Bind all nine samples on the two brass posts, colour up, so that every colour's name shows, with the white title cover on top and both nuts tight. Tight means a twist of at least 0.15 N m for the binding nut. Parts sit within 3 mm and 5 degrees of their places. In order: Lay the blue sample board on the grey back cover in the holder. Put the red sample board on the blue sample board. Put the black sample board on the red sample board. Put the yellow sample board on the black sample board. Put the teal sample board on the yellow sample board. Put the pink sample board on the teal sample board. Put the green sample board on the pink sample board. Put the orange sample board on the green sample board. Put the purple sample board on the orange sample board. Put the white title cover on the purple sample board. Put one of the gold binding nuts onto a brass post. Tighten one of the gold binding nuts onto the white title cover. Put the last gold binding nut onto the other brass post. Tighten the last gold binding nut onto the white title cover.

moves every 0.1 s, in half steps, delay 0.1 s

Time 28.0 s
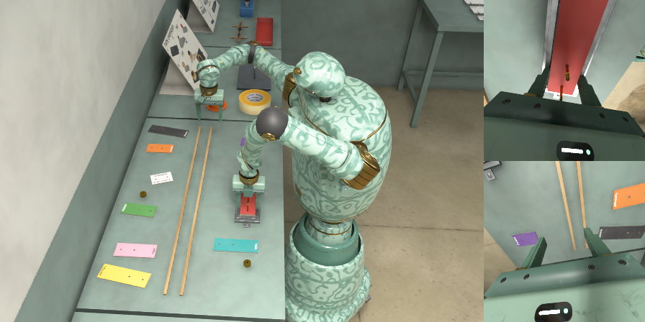C540 R471777648500600499401500510073e515731705 L510807556499600499600501493072e524692521

R448522535500554500500 L500476500
R437526541500566500500 L502452498
R433528544500572500500 L506430478500504500500
R431528544500574502500 L509418455500510500500
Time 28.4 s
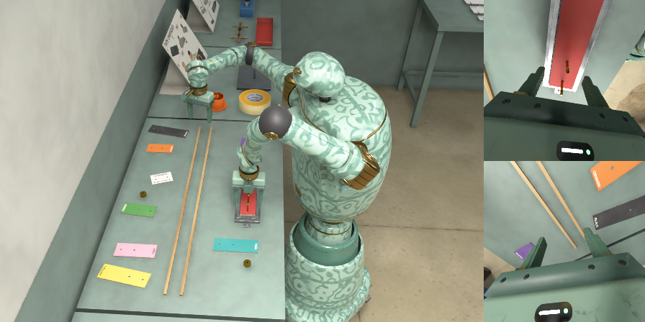C540 R459783656501600499415501552073e513733704 L510798554499600499600501492073e529686515

R431528544500574502500 L515434420500516500500
R431528544502572502500e476502482 L519460390500522498500
R429528545502572502500 L522474375500524498500
R429526545500572502500 L522478375500524498500e572514370
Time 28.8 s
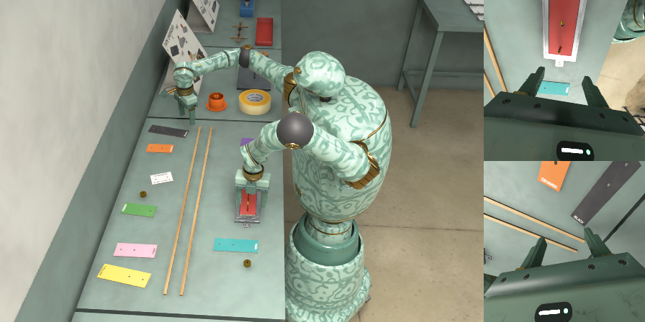C540 R444789665501600500453501588073e507734700 L513788534499600500597501478073e541681492

R432532546500574502500 L525478377498524498500e585546351
R431538544502574502500 L523476377498526498500e598576344
R433546542502570502500 L522476375498524498500e610594358
R438554539502564502500 L522478373498524500500e619606383
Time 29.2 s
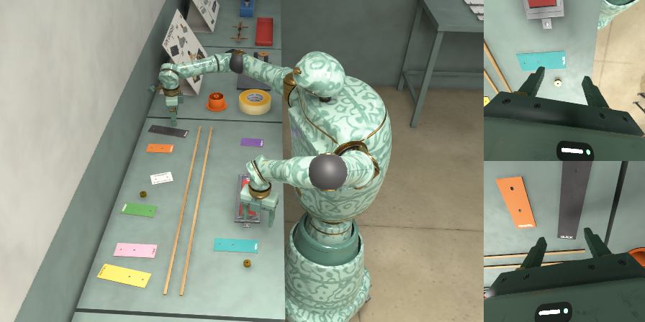C540 R430797675501600500504500600073e499738692 L518783508499600501592501461073e562695460

R459552529501544504500 L522478375498524498500e613610412
R478542514501522504500 L522478375498524498500e608606438
R493522505 L523478377498524498500e594592461
R498506500 L522480386498522498500
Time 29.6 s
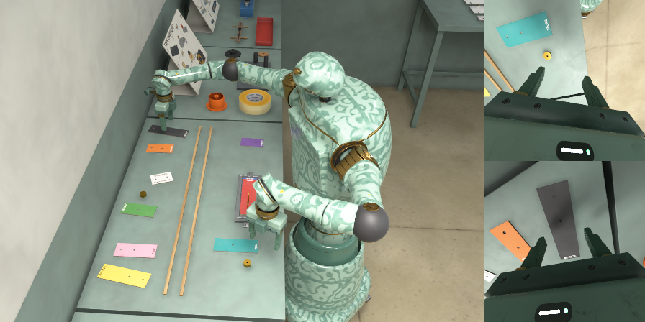C540 R424806679500600500525500597073e495742687 L523778483499600501583501445073e585717446

L517484411498516498500
R500500500 L513490440496512499500
L506494468
hold
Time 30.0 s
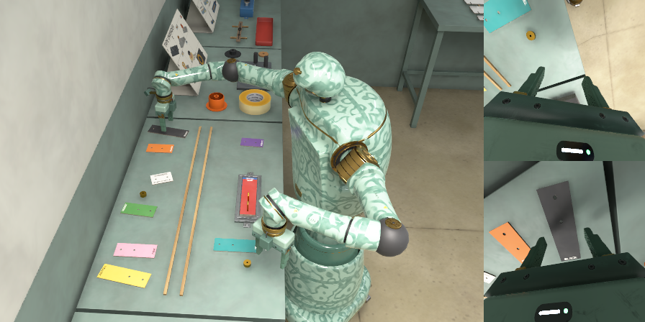C540 R424806678500600500525500597073e495742687 L525776469500600500578500437073e593723445

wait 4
R500498500
hold
hold
R502498500
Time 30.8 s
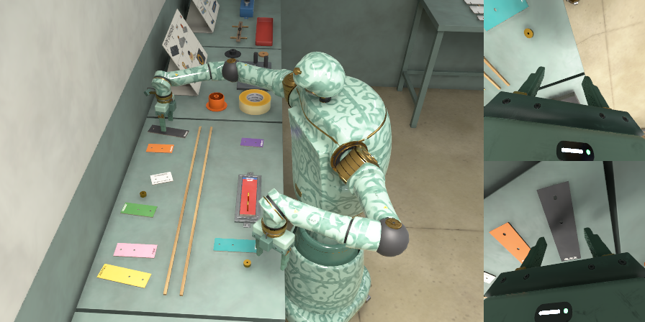C540 R424806678500600500525500597073e495742687 L525776469500600499578500437073e593723445

hold
R500500500
R500514498502502500500
R499526496
R501532496
R500528498
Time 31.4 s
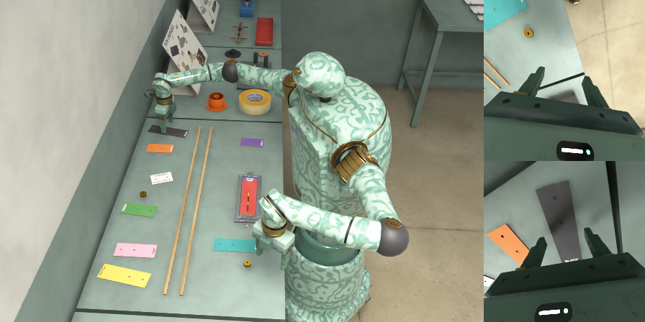C540 R423810678500600501526499597073e494744686 L525776469500600499578500437073e593723445

R500520500
R500512502
hold
hold
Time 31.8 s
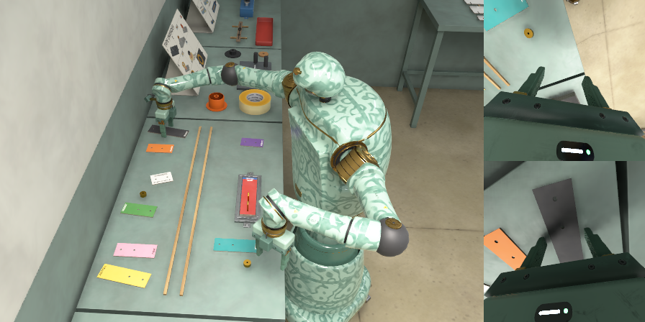C540 R423814678500600501526499597073e494746685 L525776469500600499578500437073e593723445

hold
R500500500502500502460
R500500500502500502460
R502500500500500500460
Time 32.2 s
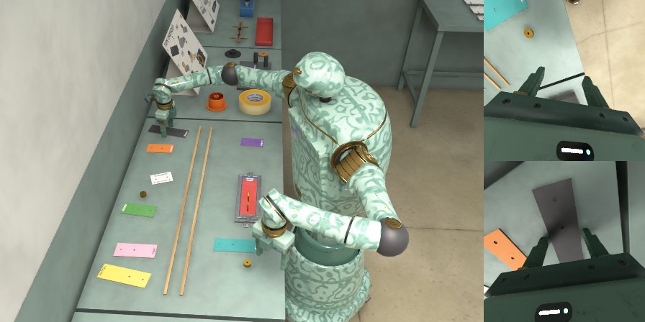C540 R423814678499600502526499597054e494746685 L525776469500600499578500437073e593723445

R502500502500500500490
R502500500500500500490
R500500500500500500490
R500500500
hold
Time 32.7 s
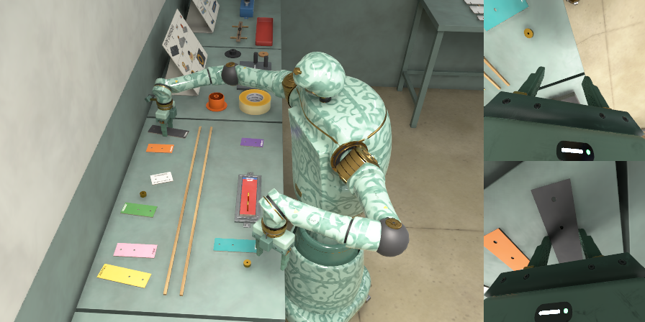C540 R423814678499600501526499597054e494746685 L525776469500600499578500437073e593723445

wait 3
R502476500
R505452493500496500500
R520430469500486500500
R540424443500474498500
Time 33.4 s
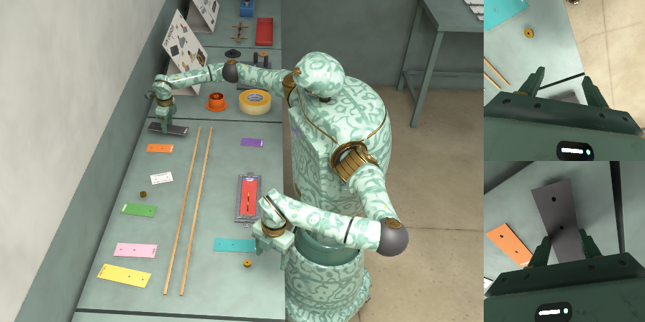C540 R424808676499600501523499597054e495743687 L525776469500600499578500437073e593723445

R556430424500464498500
R564446412500458498500
R569468405499454496500
R572484400497452496500
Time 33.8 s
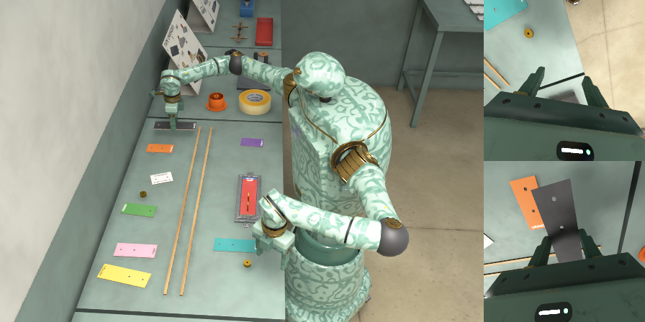C540 R437794658499600502493498600054e500737693 L525776469500600499578500437073e593723445

R575496395497452496500
R575498395500452498500
R575498395500450498500e482496481
R575498395498450498500e477496474
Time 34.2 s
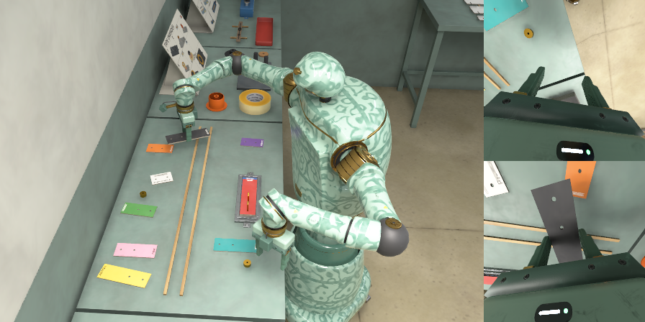C540 R453794636499600501459498591054e499737692 L525775469500600499578500437073e593723445

R574500398498450498500e471500467
R575500397500450498500
R575500395500450498500
R573498396498452498500
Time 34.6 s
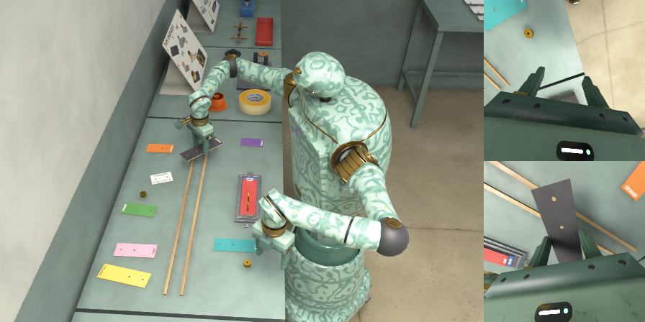C540 R466793617499600501432499574054e494737686 L525776469500600499578500437073e593723445

R575498395498450498500
R575498395498450498500
R573498396500450498500
R573498396500452498500
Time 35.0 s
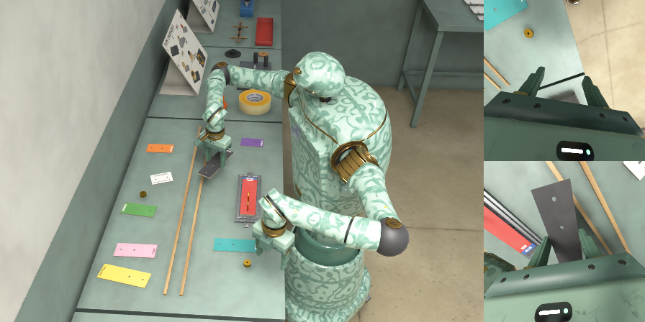C540 R484793593500600500409500541054e482738665 L525776469500600499578500437073e593722445

R572500400498452498500
R569500407498456498500
R553498428498466498500
R535498450498476498500
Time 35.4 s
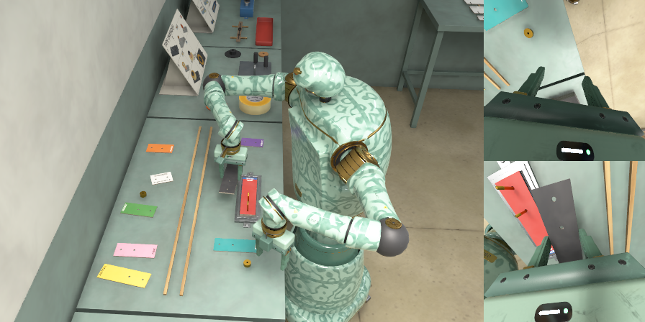C540 R497793575500600500401500512054e478737645 L525776469500600499578500437073e593722445

R517500474
hold
hold
hold
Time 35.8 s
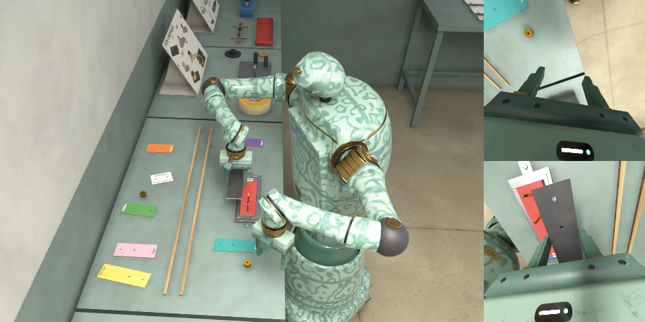C540 R499793571501600499400501507054e478738641 L525776469500600499578500437073e593723445

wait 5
R515498495500498500500
R528498488
R540500484
R546500483
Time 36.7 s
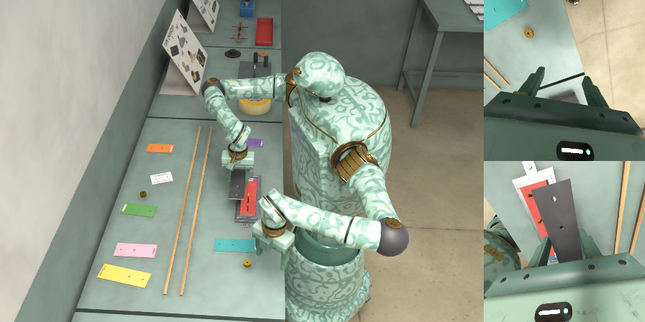C540 R503793570501600499400501506054e478738637 L525776469500600499578500437073e593723445

R540502486500498500500
R529502490
R517504495
R509506496
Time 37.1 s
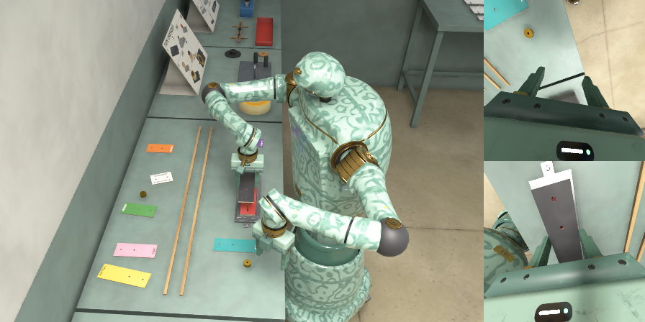C540 R510794567501600500400501505054e478739632 L525776469500600499578500437073e593723445

R504506499
R500506500
R500508500
R500512500
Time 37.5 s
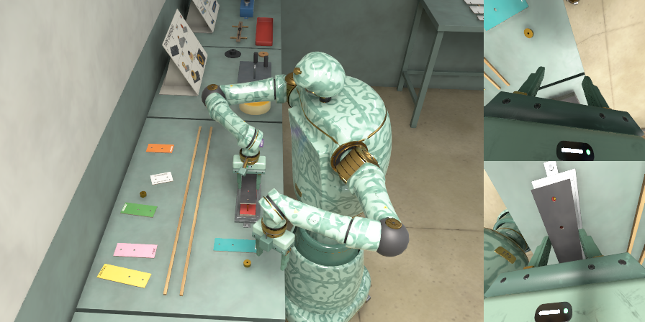C540 R511795567501600500400501505054e478740632 L525776469500600499578500437073e593723445

R502518502
R502526502
R500530502
R500530500
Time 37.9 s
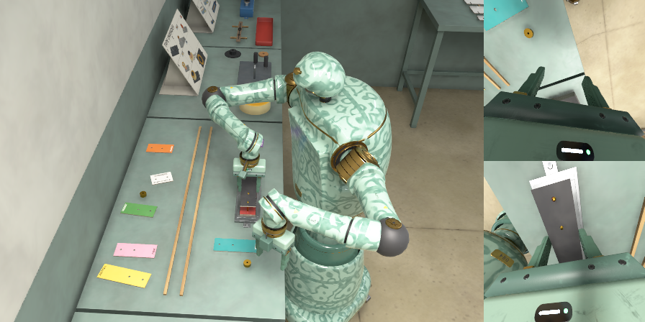C540 R511800567501600500400501505054e478743632 L525776469500600499578500437073e593723445

R500530500
R500530500
R500522502
R502512502
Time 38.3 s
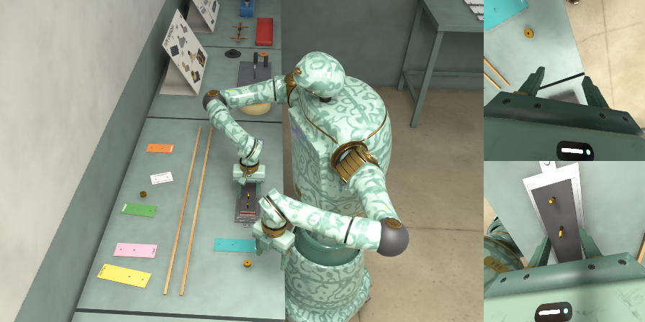C540 R511806567501600500400501505054e479747632 L525776469500600499578500437073e593723445

hold
hold
hold
R500500500502500500519
hold
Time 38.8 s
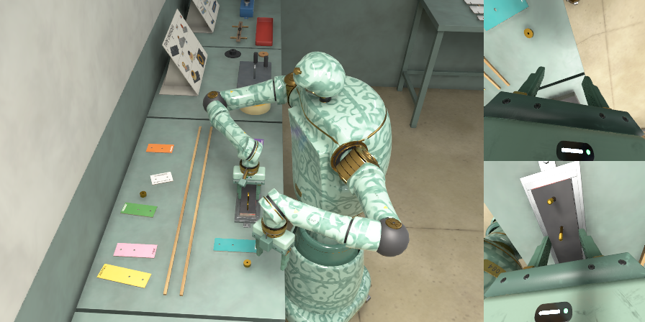C540 R511807567501600499400501506054e479747632 L525776469500600499578500437073e593723445

hold
hold
R500486502
R500464500
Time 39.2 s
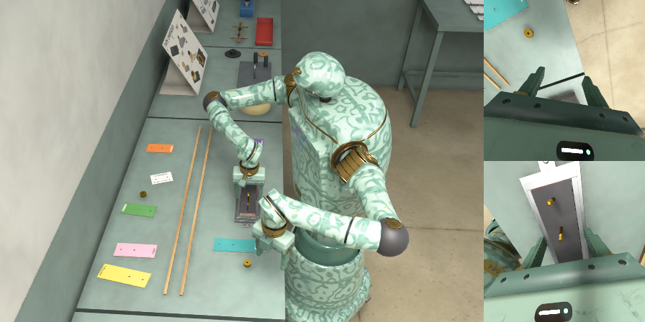C540 R511807567501600500400501506073e479747632 L525776469500600499578500437073e593723445

R494442511
R484426534
R472430565
R459452592500500500500e505470609
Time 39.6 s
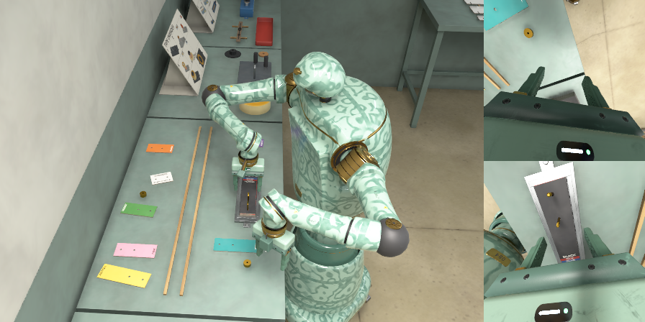C540 R508794571501600500400501505073e478737640 L525776469500600500578500437073e593723445

R450470608
R447476612
R447476614
R449476614
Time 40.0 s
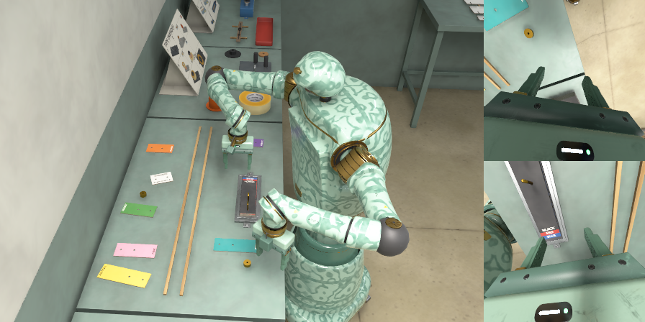C540 R498788593501600499400501506073e484733668 L525776469500600500578500437073e593722445

R449476614
R447476614
R447476612
R447476612504500499500
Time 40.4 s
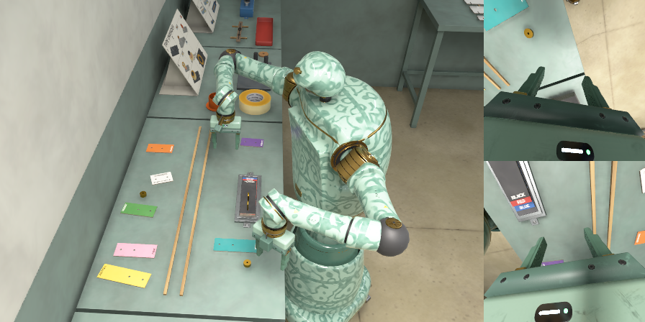C540 R487783617501600499400501505073e499729691 L525776469500600500578500437073e593722445

R449478612
R450478608
R457482592
R469486567
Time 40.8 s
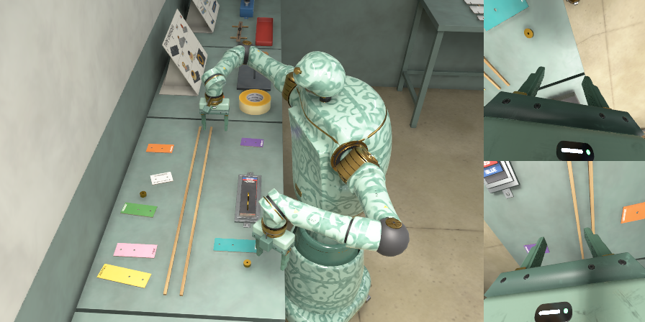C540 R476778639501600499400501505073e512729703 L525776469500600500578500437073e593722445

R481492540
hold
hold
hold
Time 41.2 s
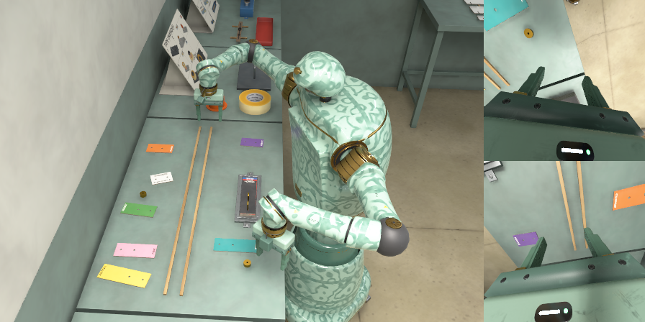C540 R472776646501600500400501505073e514729704 L525776469500600499578500437073e593722445

B501501499
B503504491
B508511476
R500500500 B514518459
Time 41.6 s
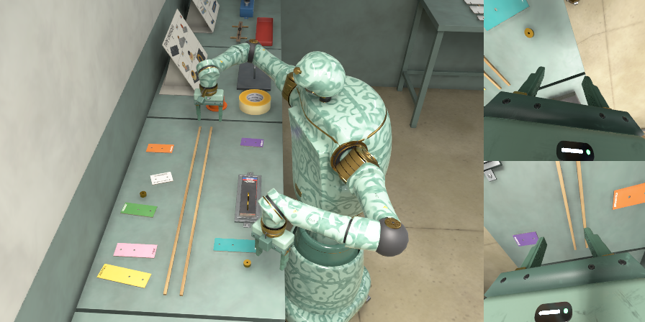C540 R473776647500600500400500507073e517729704 L523775469500600499577500436073e588722443

B519524445
B522528436
B524529432
B523528434
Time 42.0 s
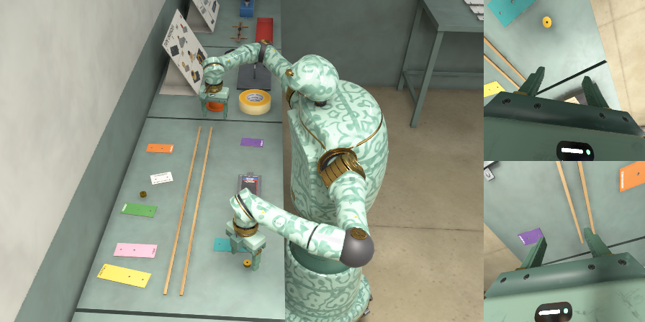C540 R479777654501600500403500523073e534729703 L499776470500600499565500424073e557722433

B520525442
B516521454
B510514470
hold
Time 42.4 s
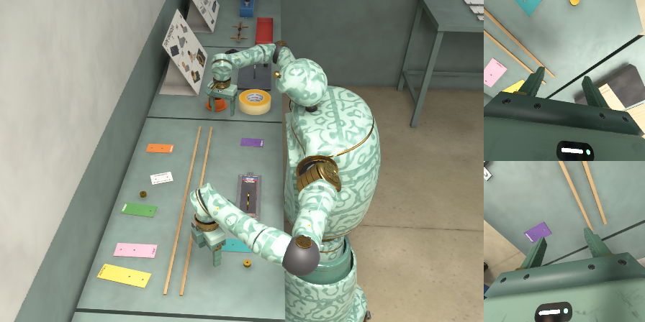C540 R486777659501600500407501537073e544729701 L479776474500600499554500416073e535722430

hold
hold
hold
L496502499500502500500
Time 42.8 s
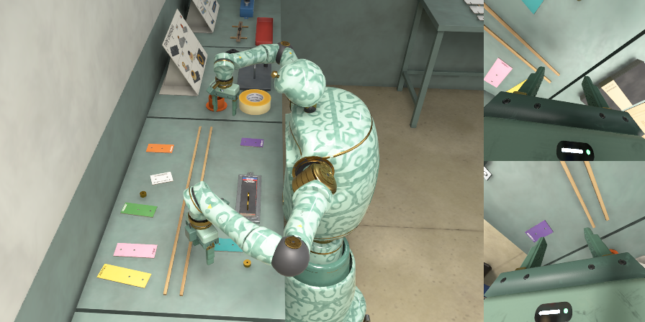C540 R487777660501600500408500539073e546729700 L476775476500600499552500414073e531722429

L478508502500510500500
L454516505500520500500
L424530507500532500500
L398540508500542500500
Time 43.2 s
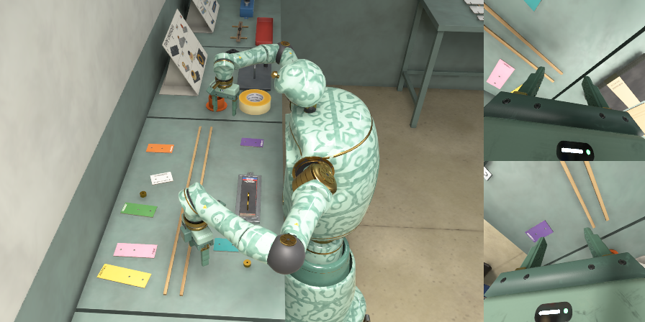C540 R487777660501600500408500539073e546729700 L469778476500600499543500410073e524720433

L384544511500548500500
L380546512500552502500
L382548511501552504500
L382550509501550504500
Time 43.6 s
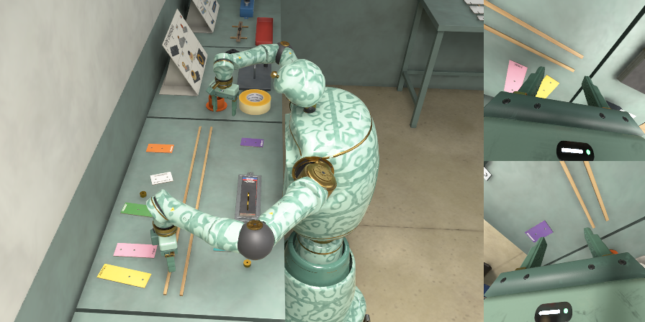C540 R487777660501600500408500539073e546729700 L445787478501600500510500400073e504722445

L391558507500546502500e421538577
L406566508500540502500e434544576
L436562507499528504500
L468548502499514504500
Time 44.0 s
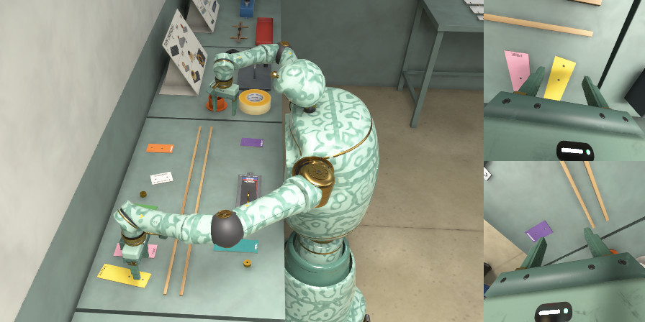C540 R487777660501600500408500539073e546729700 L424800480502600500479501402073e490731460

L487526498
hold
hold
hold
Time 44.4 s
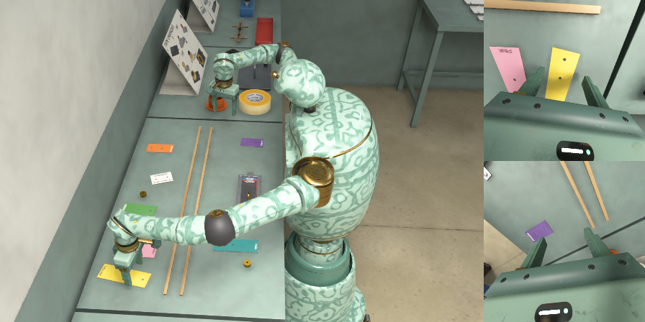C540 R487777660501600500408500539073e546729700 L421805480500600500475500403073e489733462

hold
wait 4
L500498502
hold
hold
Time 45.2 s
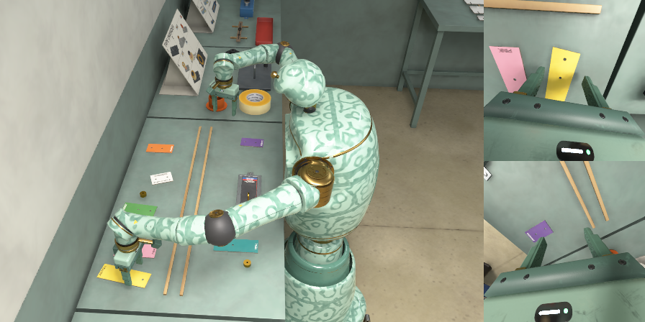C540 R487777660501600500408501539073e546729700 L421805480500600500476500403073e489733462

hold
L502514502
L503528505
L501534506502502498500
L501528504
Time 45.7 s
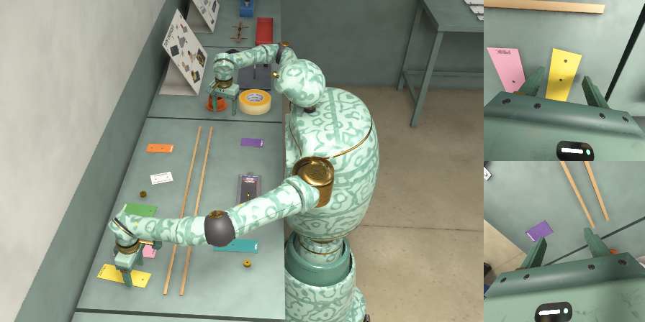C540 R487777660501600500408500539073e546729700 L421808481500600500475500403073e488736463

L502522502500500500500
L502512500
hold
hold
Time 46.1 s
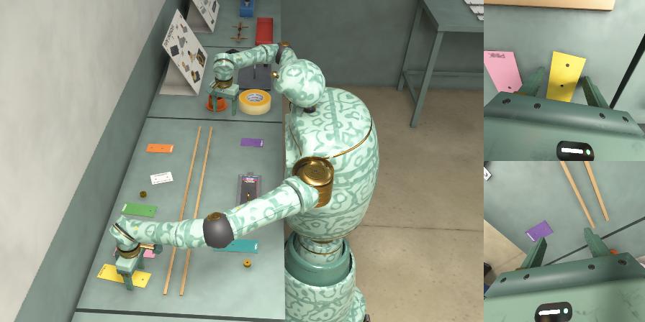C540 R487777660501600500408500539073e546729700 L421813481501600500475500403073e488737463

L500498500500500500460
L500498500500500500460
L502498500500500500460
L502500500500500500490
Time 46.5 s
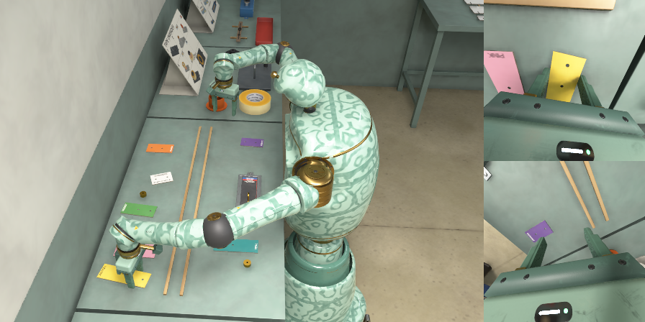C540 R487777660501600500408500539073e546729700 L421812481501600500475500403054e488737463

L500500500500500500490
L500500500500500500490
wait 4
L502476502
L507452507500504500500
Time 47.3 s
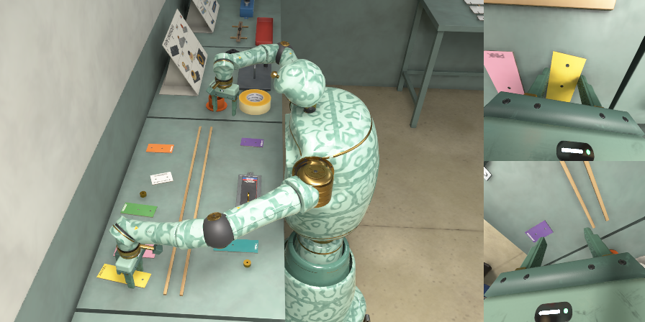C540 R487777660501600500408501539073e546729700 L421812481501600500475500403054e488737463

L526430528500514500500
L549422551500526500500
L567428570500536500500e523448471
L577444581502542498500
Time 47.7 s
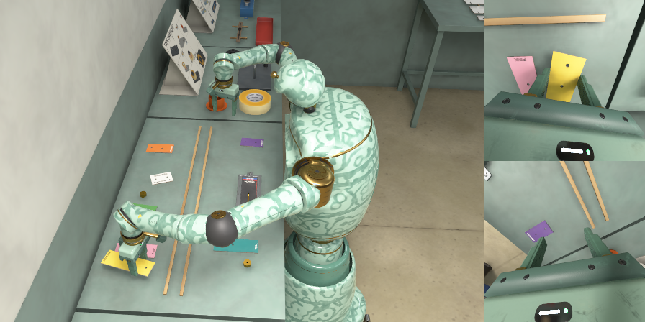C540 R487777660501600500408501539073e546729700 L428798488499600500463499407054e492727457

L583466588502546498500
L586486593502546498500
L588496595500548498500
L590498594500548498500
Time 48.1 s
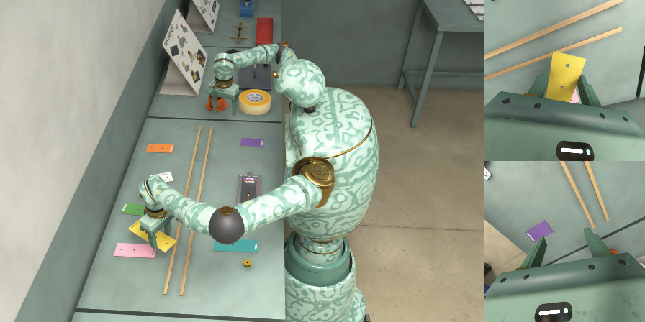C540 R487777660501600500408501539073e546729700 L443792504499600500438499421054e494724455

L590498594502548498500
L590498594502548498500
L588500597502548500500
L588500597502548500500
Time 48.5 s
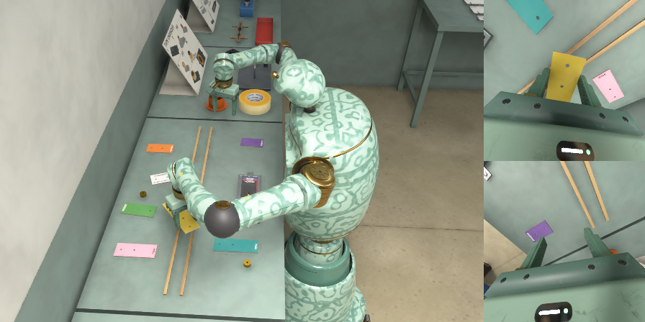C540 R487777660501600500408501539073e546729700 L463792526499600499413499451054e489722463

L590500596500548498500
L590498594500548498500
L587498591502548500500
L582500584502544500500
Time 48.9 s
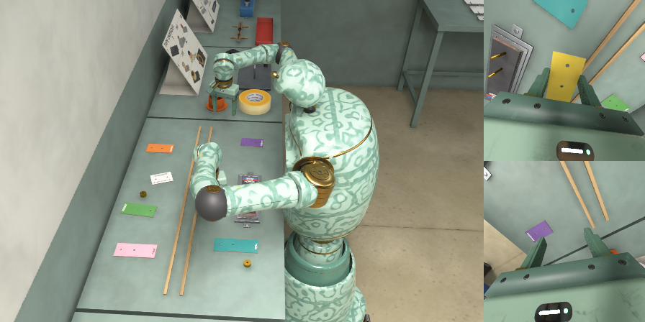C540 R487777660501600500408501539073e546729700 L481792546499600499401499483054e482721479

L564500565502534500500
L543500544500522498500
L521498522502512498500
L506498509
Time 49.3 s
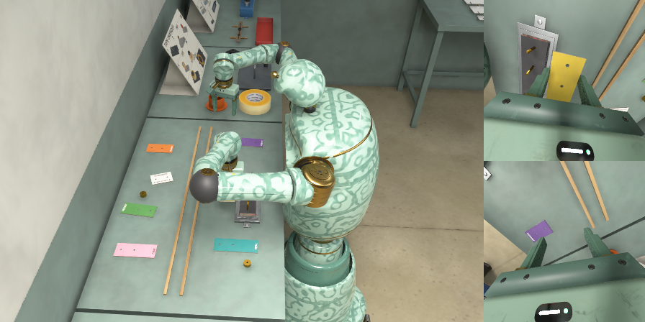C540 R487777660501600500408501539073e546729700 L492792558499600499400499505054e479721490

hold
hold
hold
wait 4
L522500496
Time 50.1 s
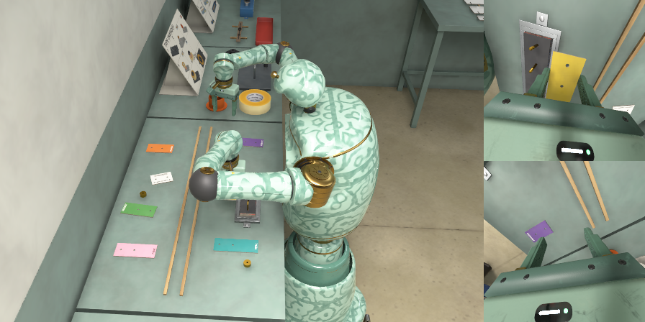C540 R487777660501600500408501539073e546729700 L492792559500600500400500506054e479721490

L543500491
L559500488
L565500487498500500500
L557502489
